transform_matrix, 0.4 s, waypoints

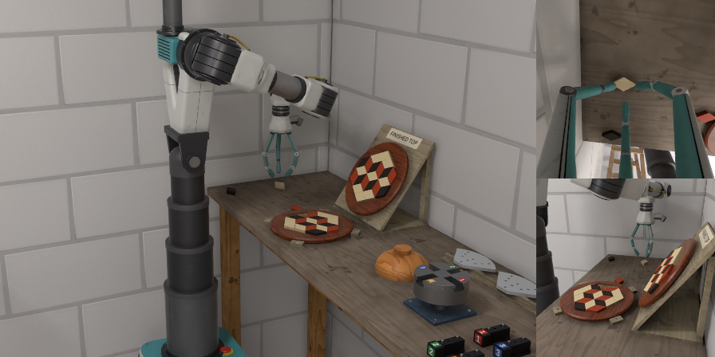R 417 252 855, -2 0 -100, -34 -94 1, 43, tips 0 -28 199, 25 14 199, -24 14 199. Base. Camera -618 -1912 1596, 40 87 -30, 91 -42 0
matrix: 0.940 -0.340 -0.020 0.417 -0.341 -0.940 -0.004 0.252 -0.018 0.011 -1.000 0.855; gripper: 0.043; thumb: 0.000 -0.028 0.199; index: 0.025 0.014 0.199; middle: -0.024 0.014 0.199
base: 0.000 0.000 0.000

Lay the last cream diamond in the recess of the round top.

matrix: 0.924 -0.381 -0.001 0.422 -0.381 -0.924 0.002 0.270 -0.002 -0.001 -1.000 0.846; index: 0.024 0.014 0.199
